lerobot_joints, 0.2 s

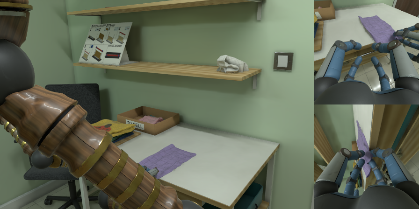R joints 58 48 -132 107 -48 -62 -34, 669 -76 10, 95 18 -25, -30 66 -69, 24, tips 0 -21 179, 23 1 179, 0 22 179, -21 0 179. L joints 55 71 -144 120 -44 -59 -111, 615 120 40, 86 -38 -34, -6 -74 67, 49, tips 0 34 179, 35 0 179, 0 -35 179, -35 0 179. Torso joints 333. Base. Camera -98 -731 617, 75 59 -28, 61 -79 -4
{"right_j1.pos": 58.1, "right_j2.pos": 48.2, "right_j3.pos": -132.5, "right_j4.pos": 107.1, "right_j5.pos": -47.7, "right_j6.pos": -61.5, "right_j7.pos": -33.6, "right_grip.pos": 12, "right_thumb_x.pos": 0.0, "right_thumb_y.pos": -21.2, "right_thumb_z.pos": 178.9, "right_index_x.pos": 22.5, "right_index_y.pos": 0.9, "right_index_z.pos": 178.7, "right_middle_x.pos": 0.0, "right_middle_y.pos": 22.2, "right_middle_z.pos": 179.1, "right_ring_x.pos": -21.3, "right_ring_y.pos": 0.1, "right_ring_z.pos": 179.2, "left_j1.pos": 55.5, "left_j2.pos": 71.0, "left_j3.pos": -144.0, "left_j4.pos": 119.7, "left_j5.pos": -44.1, "left_j6.pos": -58.7, "left_j7.pos": -111.0, "left_grip.pos": 25, "left_thumb_x.pos": 0.0, "left_thumb_y.pos": 34.3, "left_thumb_z.pos": 178.9, "left_index_x.pos": 34.8, "left_index_y.pos": 0.0, "left_index_z.pos": 179.0, "left_middle_x.pos": 0.1, "left_middle_y.pos": -34.6, "left_middle_z.pos": 179.2, "left_ring_x.pos": -34.8, "left_ring_y.pos": 0.0, "left_ring_z.pos": 179.2, "t1.pos": 332.7, "forward.pos": 0.0, "left.pos": 0.0, "turn_left.pos": 0.0}

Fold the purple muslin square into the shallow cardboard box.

{"right_j1.pos": 58.1, "right_j2.pos": 48.3, "right_j3.pos": -132.5, "right_j4.pos": 106.7, "right_j5.pos": -48.0, "right_j6.pos": -61.1, "right_j7.pos": -33.2, "right_grip.pos": 8, "right_thumb_x.pos": 0.0, "right_thumb_y.pos": -16.7, "right_thumb_z.pos": 178.9, "right_index_x.pos": 18.1, "right_index_y.pos": 0.0, "right_index_z.pos": 179.2, "right_middle_x.pos": 0.0, "right_middle_y.pos": 17.1, "right_middle_z.pos": 179.1, "right_ring_x.pos": -17.5, "right_ring_y.pos": 0.1, "right_ring_z.pos": 179.0, "left_j1.pos": 55.5, "left_j2.pos": 71.0, "left_j3.pos": -144.0, "left_j4.pos": 119.6, "left_j5.pos": -44.1, "left_j6.pos": -58.6, "left_j7.pos": -110.9, "left_grip.pos": 25, "left_thumb_x.pos": 0.0, "left_thumb_y.pos": 34.4, "left_thumb_z.pos": 178.8, "left_index_x.pos": 35.0, "left_index_y.pos": 0.0, "left_index_z.pos": 179.0, "left_middle_x.pos": 0.1, "left_middle_y.pos": -34.7, "left_middle_z.pos": 179.1, "left_ring_x.pos": -34.1, "left_ring_y.pos": 0.0, "left_ring_z.pos": 179.1, "t1.pos": 332.7, "forward.pos": -0.1, "left.pos": 0.0, "turn_left.pos": 0.0}
